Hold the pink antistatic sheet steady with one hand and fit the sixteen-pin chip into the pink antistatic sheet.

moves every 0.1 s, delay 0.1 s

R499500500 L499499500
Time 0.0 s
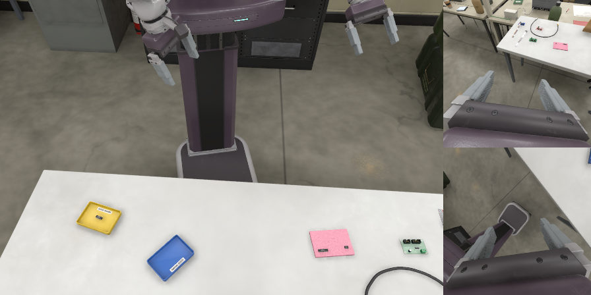C551 R478643432529596503444519419094e455531469 L612647460530562427405520477094e578545505

B503501505
B512504516
R500499500 L500500500 B524508533
B534512548
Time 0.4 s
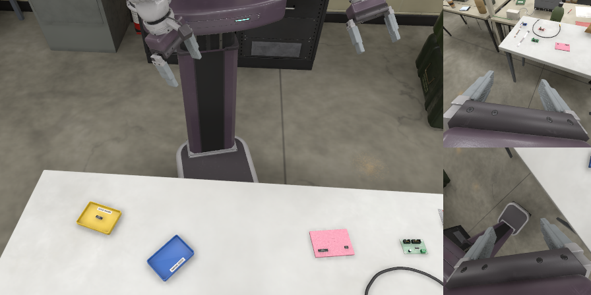C551 R483643428529596504448519417094e459531463 L616647462534561429406520472094e581545505

B542515560
B548517567
B551519572
B551519572
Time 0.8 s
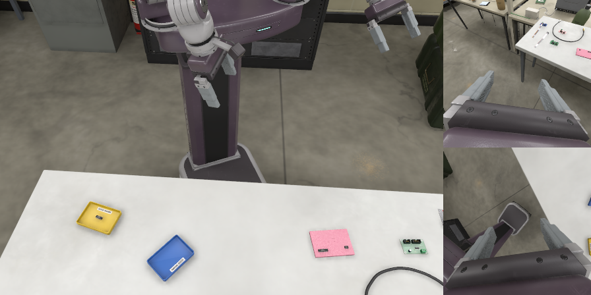C551 R512643409528596510465520408094e481531440 L636647467547562437413520455094e593545504

B547517567
B540515558
B532512545
B521507530
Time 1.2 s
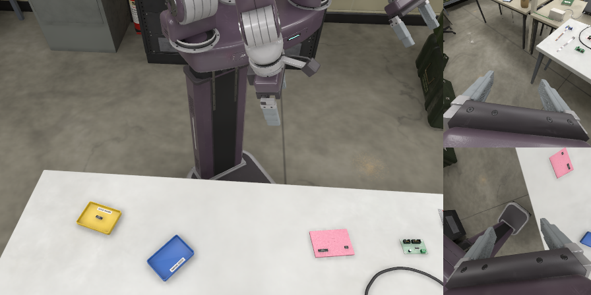C551 R541643398525596515481520404094e503531423 L653648476556562445422520441094e603545505

B509502513
hold
hold
hold
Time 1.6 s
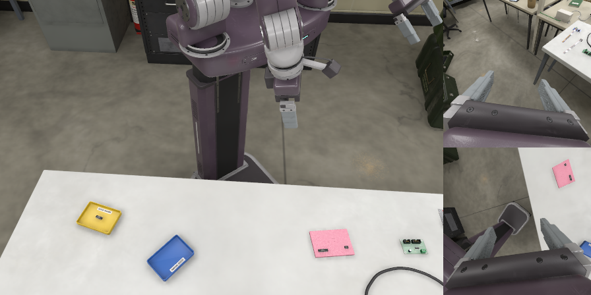C551 R543643397525596515483519403094e506531421 L654647478558561447423520439094e604545505

hold
hold
hold
hold
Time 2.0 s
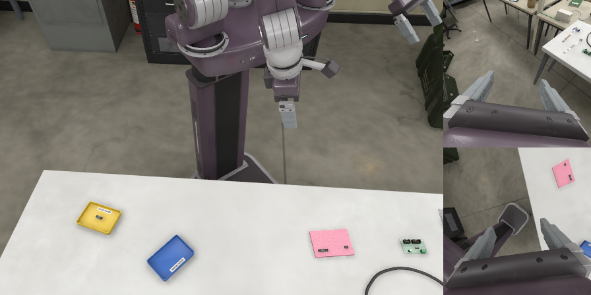C551 R544643397525596515483520403094e507531421 L654648478558562447423520439094e604545505

hold
R488502498498498499500 L493501490501502500500
R479505494496495498460 L487504477502504500460
R468508490494492497460 L481507464503507500460
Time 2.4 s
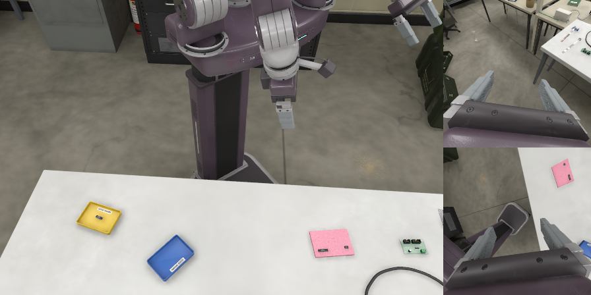C551 R540644396526596513487517402083e505531421 L652649474556563446421520442080e604545502

R460509487493490497460 L477508456504509500460
R455511487492489498483 L474510452505511500460
R454512487491489499500 L472511452505513500460
R455512488490489501500e484504493 L473511452505515499500
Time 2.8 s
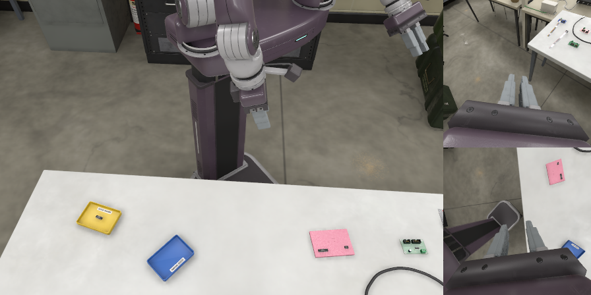C551 R523648391529595507502507400038e497533420 L642653455548567443414524456000e602546491

R456512488490489502500 L474511453506516499500
R455513487490488504500 L473512452507517498500
R454513487490488505500e483507491 L472512452508518498500
R454513488491489505500e483506488 L473512453508520497500
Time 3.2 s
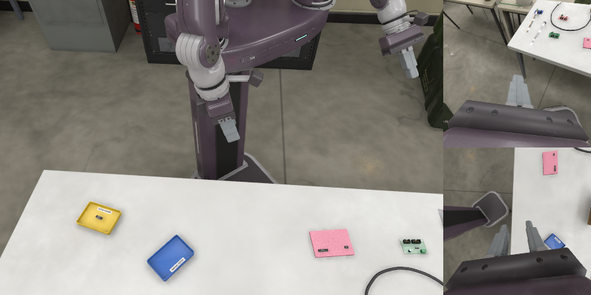C551 R505653385526596498518493402038e491535417 L632658435536572441407530480000e599549478

R454514489493489506500 L473513453508522496500
R454514488494488507500 L473513454508523495500
R455514488494488507500 L474513455508524494500
R455515489495488507500 L474514455508526492500
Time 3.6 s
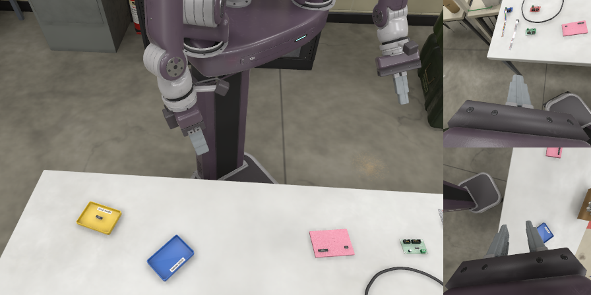C551 R486659380521598493535486407038e482540412 L621664416522578441408537514000e596553466

R456515490496488508500 L474514455507527491500
R456516490498488508500 L475514456506528489500
R455516490498489507500 L475515457506529488500
R456517490499489507500 L476516459504530488500
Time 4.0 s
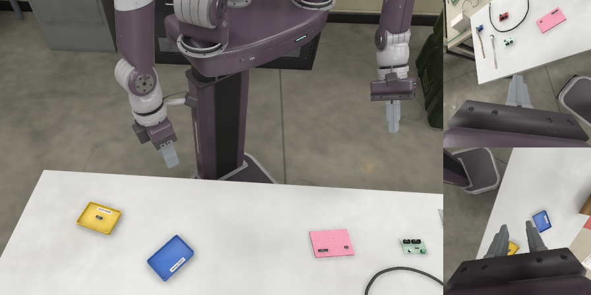C551 R468666376514599492551486415038e473546406 L611671397511581443428546552000e593559454

R456518491500488507500 L478516460503530487500
R457518491500487507500 L479516462501530486500
R458519491500487506500 L480515464499530486500
R458520491501488505500 L481515465497530487500
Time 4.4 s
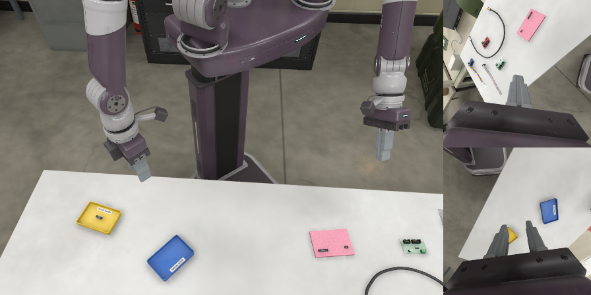C551 R451674371508600494567491426038e463554400 L602678381502582443466554577000e590569444

R459521492502488505500 L482516467496530487500
R460522492501488505500 L482516468495530487500
R461525492501487504500 L482517469493530488500
R463526492501488504500 L483519470491530489500
